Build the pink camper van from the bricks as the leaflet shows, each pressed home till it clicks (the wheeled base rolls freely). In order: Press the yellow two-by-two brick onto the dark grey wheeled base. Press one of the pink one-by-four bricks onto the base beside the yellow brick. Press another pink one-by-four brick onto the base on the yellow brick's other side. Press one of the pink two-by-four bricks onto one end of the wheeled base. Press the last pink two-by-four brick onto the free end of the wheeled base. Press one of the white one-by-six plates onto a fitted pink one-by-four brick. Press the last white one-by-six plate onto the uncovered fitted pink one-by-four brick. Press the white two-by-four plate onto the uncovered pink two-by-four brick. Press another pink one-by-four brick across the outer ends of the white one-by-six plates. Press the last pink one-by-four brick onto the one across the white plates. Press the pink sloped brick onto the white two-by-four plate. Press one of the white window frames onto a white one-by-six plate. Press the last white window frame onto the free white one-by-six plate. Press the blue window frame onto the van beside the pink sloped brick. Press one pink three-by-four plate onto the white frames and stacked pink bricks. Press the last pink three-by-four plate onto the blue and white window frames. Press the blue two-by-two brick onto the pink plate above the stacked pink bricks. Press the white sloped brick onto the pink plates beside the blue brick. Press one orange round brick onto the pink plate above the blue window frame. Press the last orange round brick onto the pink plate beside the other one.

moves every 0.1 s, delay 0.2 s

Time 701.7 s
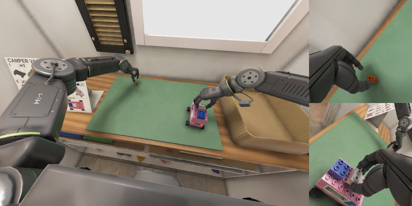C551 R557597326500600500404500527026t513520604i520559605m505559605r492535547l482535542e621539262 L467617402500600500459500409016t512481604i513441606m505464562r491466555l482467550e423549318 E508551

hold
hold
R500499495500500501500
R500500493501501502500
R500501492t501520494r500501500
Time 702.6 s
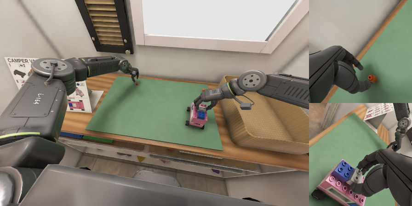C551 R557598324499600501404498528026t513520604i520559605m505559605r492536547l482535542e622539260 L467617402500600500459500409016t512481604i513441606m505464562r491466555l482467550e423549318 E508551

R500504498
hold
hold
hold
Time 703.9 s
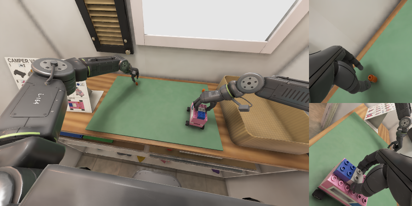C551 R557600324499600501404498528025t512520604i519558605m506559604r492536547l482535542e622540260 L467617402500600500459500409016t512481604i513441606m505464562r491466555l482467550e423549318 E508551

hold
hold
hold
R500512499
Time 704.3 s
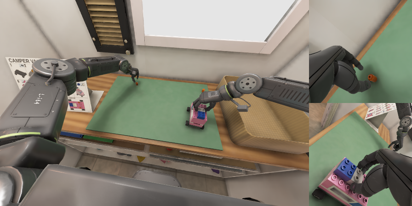C551 R557601325499600501404499527025t513520604i520558605m506559604r492536547l482535542e622540262 L467617402500600500459500409016t512481604i513441606m505464562r491466555l482467550e424550319 E508551

hold
hold
hold
R500508499t502526491i498487496m499488496 L500508501
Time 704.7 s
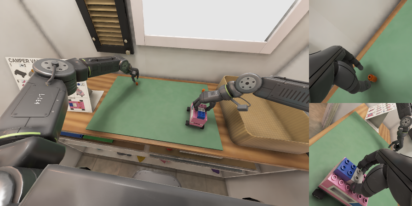C551 R557601325499600501404499527025t513520604i520558605m506558604r492536547l482535542e622540262 L467617402500600500459500409016t512481604i513441606m505464562r491466555l482467550e424550319 E508551

R500504499t501510498i499495499m499495499 L501515501500499500500
R500501499t500499500i500501500m500501500 L501519501
R500499498t500499500 L501518500t500497500i500504500
R500498498t500499500i500502500m501502500 L500514499
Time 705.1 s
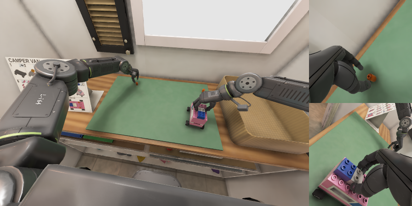C551 R557601324499600501404499527026t513520604i520558605m506558604r492536547l482535542e622540262 L467619402500600500459500409016t512481604i513441606m505464562r491466555l482467550e424551319 E508551

R500496498t500498500i500502500m500502500 L499511498t501492498i501508498m500500499r500500499l501500498
R500484499500501500500t500495500i500505500m500505500r500500501l500500501e499493500 Lt500496500i500505500m500499500r501500500l501500500
R502473503500503500500t500492500i500507500m499508500r500498503l500499503e500488497 Lt500497500i500505500r501500500
R510476519500512500500t500494500i500505500m499506500r500499503l501497503e498488501 Lm500500501r500500501
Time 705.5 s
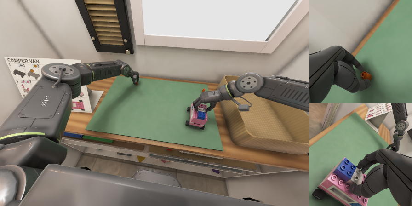C551 R557600324499600500404499527031t513517604i520561605m506561604r492536547l482535542e622540260 L467625402500600500460500408011t513478604i513445605m505464562r491466555l482467550e425554318 E508551

R518487536500521500500t500497500m499502500r500498505l500499503e495491508 L501499498t500497500i501505500
R525503550500528500500m500500501e492495515 L505494495500503500500t500496500i500501500
R528513556501532500500r500500503l500500502 L511487490500506500500t500497499i500504498r500500499
R529519557501533499500r500500502 L522480482500511500500t500492498i501509497m500500498r500500498l500500498
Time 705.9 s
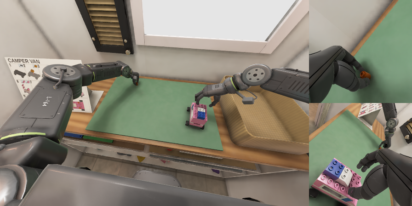C551 R560593329498600500408499538044t513511604i520567605m505568604r492535551l482533546e622537261 L467625402500600500460500408006t513475604i513449606m505463562r492466556l483467550e425555319 E508551

R529522556501533499500 L532476474500515500500t501488496i502514495m500500497r500500497
R529525555501533499500r500500502l500500501e480501532 L542475466500520500500e496482500
R529526555501533499500l500500501 L549475461500523500500t501486496m500500497r500500498l501500498
R528527555501532499500l500500501e475510536 L553476458500525500500r500500498
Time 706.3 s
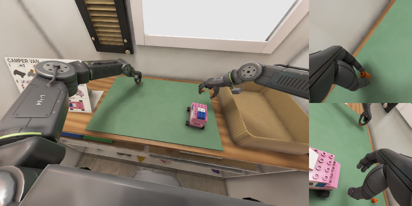C551 R570599348499600500428499569044t513511604i520567605m506568605r492534554l482533547e618537268 L473620397500600500450500413005t513474604i513451605m505463561r492466554l482467549e423551318 E508551

R527527555501531499500l501500502 L555478457499526500500m500500497r500500498l501500498
R525526551501529499500 L555479456499527500500
R522524545501527499500 L556481456499527500500t502487496m500500497r500500498l500500498
R518520536501522499500 L556482455500527500500e520498506
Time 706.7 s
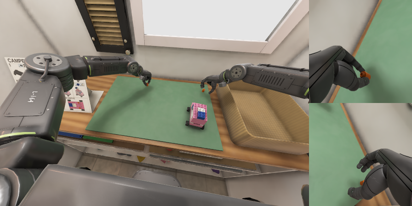C551 R580608367499600499459500591044t513511604i520567605m506568605r492534555l482533549e610539279 L491612384500600501428500430004t512474604i513451605m505463558r492466552l483467547e423545318 E508551

R514515528501517499500 L556482455500527499500e524499507
R508509516501511499500 L556483455499527499500m500500498r500499498l500500498e528500507
R504504507 L557483456499527499500e533501507
L557485456499527500500
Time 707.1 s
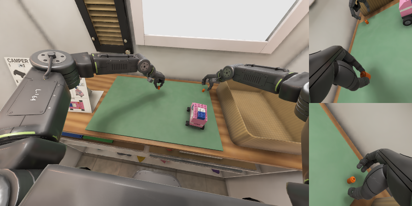C551 R586615381499600499485500599044t513511604i520567605m506568605r492534556l482533550e601545288 L510606369499600501410500456004t513474604i513451605m505463555r492467550l483467545e429543319 E508551

L557485456500527500500m500499499r499499499l500499499
R499499499 L556487456500527500500
L554488456500526499500
L550490459500524499500e545506500
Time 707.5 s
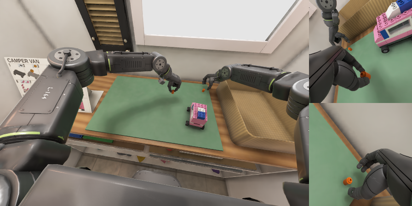C551 R588616383499600500490500599044t513511604i520567605m506568605r492534556l482533550e599546290 L529600355499600500401500487004t513474604i513451605m505463554r492466548l482467543e440543321 E508551

L544492464499521499500r500499499l500499500
L535496471500517500500
L526500478500513500500
L515501487500508500500
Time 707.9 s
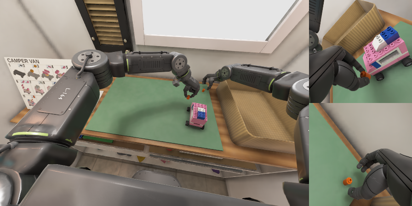C551 R587616383500600500490500599044t513511604i520567605m506568605r492534556l482533550e599546290 L547597341500600500401500516005t513474604i513451605m505462553r491465548l482466543e455545321 E508551

hold
L501500497500501499500
hold
hold
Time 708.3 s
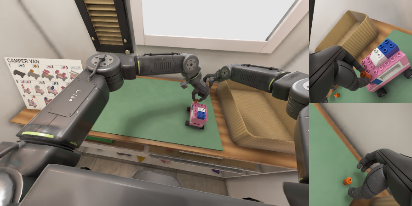C551 R587616383500600500490500599044t513511604i520567605m506568605r492534556l482533550e598546290 L554597336499600500404499528005t513474604i513451605m505462553r491464547l482465543e462547321 E508551

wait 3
L498499500
hold
hold
L498500499
hold
hold
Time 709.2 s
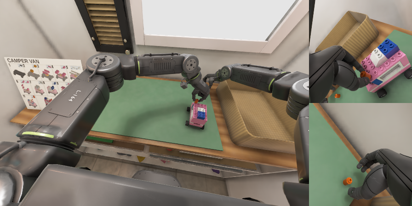C551 R587616383500600500490500599044t513511604i520567605m506568605r492534556l482533550e599546290 L554597336500600500404500528005t513474604i513451605m505462553r491464547l482465543e462547321 E508551

hold
Ri500502501 L499499499
Rt500495501i499507501m499491496
Rt500488501i496514501m498476482
Rt500482500i495518499m499471466
Rt500484498i495514497m501480464
Ri496508498m501492478
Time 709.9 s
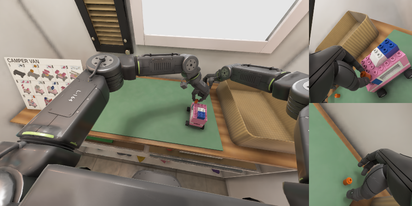C551 R587616383500600500490500599049t513503605i518578606m504550594r492534556l482533550e599546290 L554597336500600500404500528005t513474604i513451605m505462553r491464547l482465543e462547321 E508551

hold
Rm500500496
hold
hold
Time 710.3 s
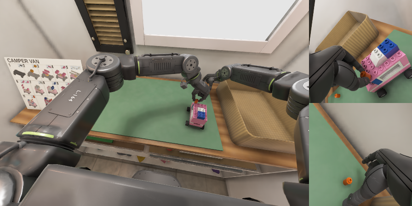C551 R587616383500600500490500599060t513490603i513589604m505536566r492534556l482533550e599546290 L554597336500600500404500528005t513474604i513451605m505462553r491464547l482465543e462547321 E508551

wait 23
Rt500503501i500496501 L499500498498499502500
Rt500512502i500488502 L500501497497499504500
Rt500517501i500483501 L500502497
Ri500486501 L500503498
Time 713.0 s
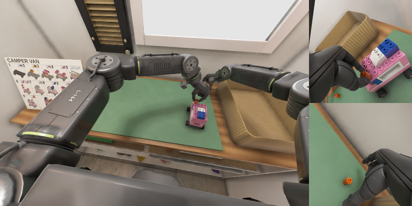C551 R587616383500600500490500599060t513490603i513589604m505537563r492534556l482533550e599546290 L554597336500600500404500527005t513474604i513451605m505462553r491464547l482465543e462547321 E508551

Rt500511500i500489500 L499503499
Rt500511500i500488500 L498503499
Rt500508500i500489500 L498502499t502486495
Ri500495500 L499501499
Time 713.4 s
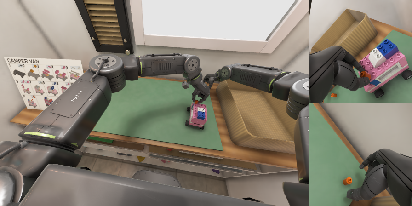C551 R587616383500600500490500599034t513507604i513571606m505537563r492534556l482533550e599546290 L554598335496600497404497527005t513474604i513451605m505462553r491464547l482465543e464548320 E508551

Rt500503500i500497500
Rt500503500
Rt500504500
Ri500496499
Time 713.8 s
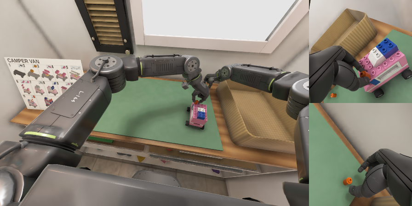C551 R587616383500600500490500599022t513515604i513562606m505537563r492534556l482533550e599546290 L554599335497600498404497527004t513473604i513450605m505462553r491464547l482465543e464548320 E508551

Rt500501500i500499500 L499502499
Rt500503499i500496499 L499504499
Rt500501500i500501500 L498506499
L498506499
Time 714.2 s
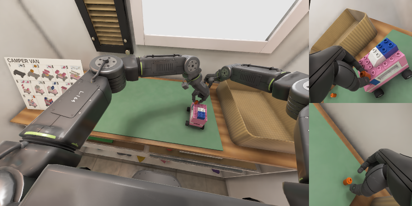C551 R587616383500600500490500599017t513518605i513559605m505537563r492534556l482533550e599546290 L554599335497600497404497527004t513473604i513450605m505462553r491464547l482465543e464548320 E508551

L499505499
Ri499501500 L499505499
hold
hold
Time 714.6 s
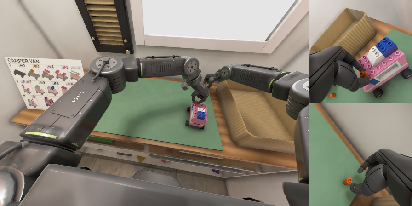C551 R588616383500600500490500599016t513519604i513559605m505537563r492534556l482533550e599546291 L554600335497600498404498527004t513473604i513451605m505462553r491464547l482465543e464549321 E508551

R499507500 L499503499t501493498i501506498
R498515500 L499501499t500500501i500500501
R498520500 L499500499t500501500i500499500
R498519499t500503500i500498500 L499498499t500501500i500499500
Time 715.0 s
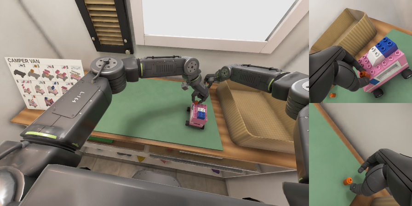C551 R588617383500600500490500599016t513519604i513560605m505537563r492534556l482533550e599546291 L554600335497600498404498527005t513474604i513451605m505462553r491464547l482465543e464549321 E508551

R499514499t500505500i500496500 Lt500502499i500498499
R499510498 L498496499t500498500i500501500
R499505498t500504500i500496500 L498485499t500504500i499495500e502491500
Rt500504500i500496500 L496474499t500510500i500488500m500499503r500502502l500501503e499484500
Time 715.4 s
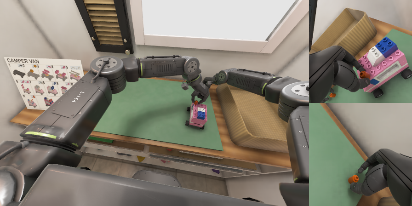C551 R587624383500600500489500599013t513521604i513558605m505537563r492534556l482533550e597550291 L554600335496600497404497527008t513476604i513449605m505462553r491464547l482465543e464549320 E508551

Rt500504500i500496500 L485467499t500516500i500483500m500501506r500502505
R498498498t499504500i500496500 L470467499t500518500i500481500m500501504r500501504l501502505
R497492496t499504500i500496500 L455474500500500499500t500519500i500481500m500501506l500500503
R495485492500499499500t500502499i500498499 L445482501501500498500t500519499i500482499r500500502l500500502e445491502
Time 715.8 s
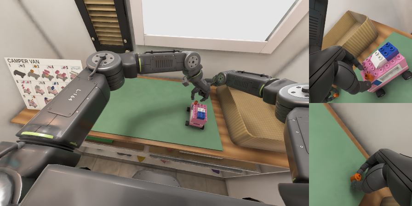C551 R587626383500600500490500599006t513526605i513554605m505537563r492534556l482533550e597552292 L553594335497600498404497527022t513484604i513438605m505462556r492466549l482466545e462544320 E508551

R492476483500498499500t501507498i501493498m500500498r500500499l500500499e517485487 L440491501t500515499i500485498l500500501e441497499
R489470474t502512496i502489496m500500497r500500497l500500498e524479480 L440496501501500499500r500500502l500500501e442499495
R485465464500497500500t502513496i502488496e529477472 L445499500501500499500m500500501r500500502e449504494
R482463456500496500500t502513496i502488496m500500497l500500498e530477468 L451501500l501500501e455504492
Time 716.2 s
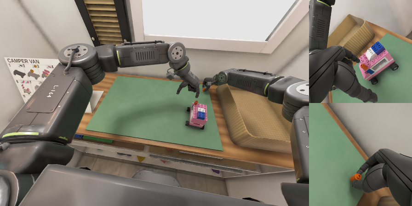C551 R586622381500600500489500599005t512527604i513552605m505537562r492534555l482533550e600548290 L537587336498600499404499527056t513507604i513415605m505463562r492466553l481467548e445540321 E508551

R479463451500496500500r500500498l501500498 L460502500r500500502e464506492
R477465448500496501500i502488496m500500497r500500498 L468503500500500500500e473505493
R477468446500496501500r500500498l500500498 L481502500l500500501e485504496
R476471445499495501500 L490501500e493502498
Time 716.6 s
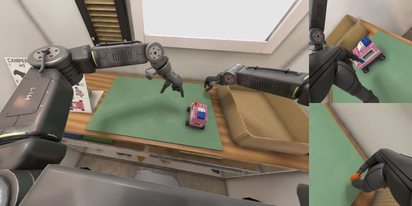C551 R581610368501600501485499599003t513528604i513552605m505537559r492534552l482533547e610539279 L520587336500600500404500526061t513511603i513411604m505463562r492466555l482467549e429541319 E508551

R476474445499495500500m500500498r500500498l500500498 Le500500500
R477478445499495500500
R478483449499496500500m500500498r500500498l500501498
R481490455499496500500
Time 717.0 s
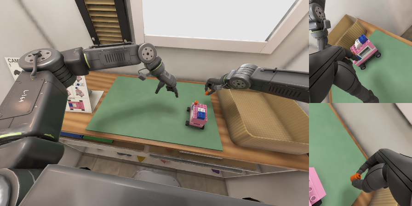C551 R573600350500600501480499598003t513528604i513552605m505537556r492534550l482533545e618534267 L515587337500600500404500526061t513511603i513411604m505463562r492466555l482467550e424542318 E508551

R485499466m500500498r499501498
R490506476
R494507486
Rt501509497i501492498m500501499r500501499l500501499
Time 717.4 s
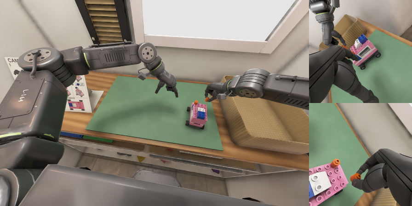C551 R567595335500600502476499597003t513528604i513552605m505537554r492534548l482534543e622534258 L515587337500600500404500526061t513511603i513411604m505463562r492466556l482467550e424542318 E508551

R498501497499499500500t501505498i500495499r500501500l500501500
Rm500500501r500501501l500500501
hold
Rm500499502r500500501
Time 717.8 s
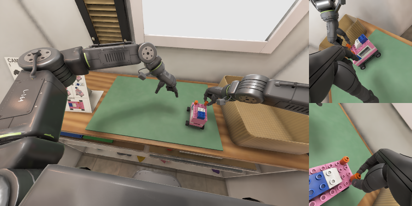C551 R565597332500600501475500597004t513529604i513552605m505538553r492535547l482535543e623535257 L515587337500600500404500526061t513511603i513411604m505463562r492466556l482467550e424542318 E508551

hold
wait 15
Rt500505499m500500501r500500501l501500501
hold
hold
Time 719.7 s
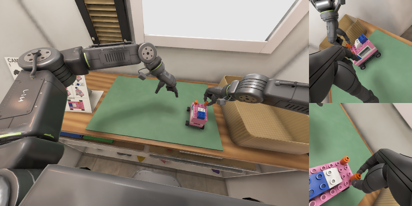C551 R565597332500600500475500597004t513528604i513553605m505537555r492535549l482534544e623535257 L515587337500600500404500526061t513511603i513411604m505463562r492466556l482467550e424542318 E508551

hold
hold
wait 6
R501501498504501502500
R502502498507501504500
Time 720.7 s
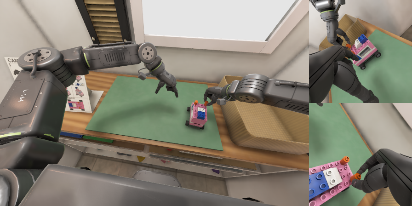C551 R565597332500600500475500597004t513528604i513552605m505537555r492535550l482534545e623535257 L515587337500600500404500526061t513511603i513411604m505463562r492466556l482467550e424542318 E508551

R502503498507501504500
R501504498 L500499498
R499504499
R499504499
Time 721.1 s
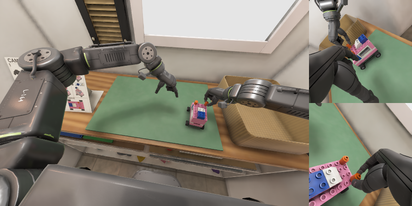C551 R566598332497600506476493597004t513528604i513552605m505537555r492535550l482534545e624537254 L515587337500600500404500526061t513511603i513411604m505463562r492466556l482467550e424542318 E508551

hold
hold
Ri501493498
Rt500507498i502491497m500501499r500500499
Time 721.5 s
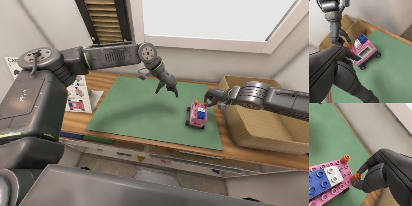C551 R566599332496600507476492597004t513528604i513552605m505537555r492535550l482534545e625538254 L515587337500600500404500526061t513511603i513411604m505463562r492466556l482467550e425542318 E508551

Rt500508498i502490497r500500498l500500499
Rt500510497i502489496m500501498
Rt500511497i501488496r500501498l500501499
Rt501513496i502487495l500501499
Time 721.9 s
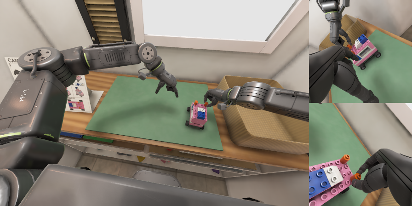C551 R566599332496600507476492597004t513528604i514552605m505538554r492535549l482534544e625538254 L515587337500600500404500526061t513511603i513411604m505463562r492466556l482467550e424542318 E508551

Rm500500499
Ri502488496
hold
hold
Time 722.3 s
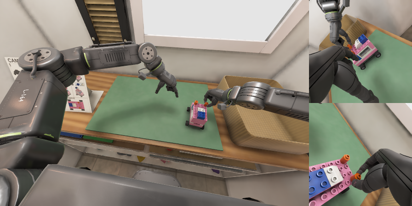C551 R566599332496600507476492597004t513528604i514551605m505538553r492536547l482535543e625538254 L515587337500600500404500526061t513511603i513411604m505463562r492466556l482467550e424542318 E508551

hold
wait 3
Rt502511497i502490497
Rt501509497i501491497
Rt501511497i501490497
